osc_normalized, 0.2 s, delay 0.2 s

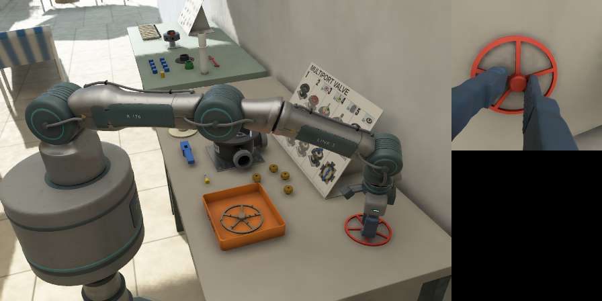R 783 -224 19, 9 18 -98, 45 87 21, 27. Base. Camera 311 -936 749, 12 84 -53, 98 -17 -5

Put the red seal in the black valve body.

[-0.002, 0.001, 0.001, 0.000, 0.000, 0.000, 0.67, 0.000, 0.000, 0.000]
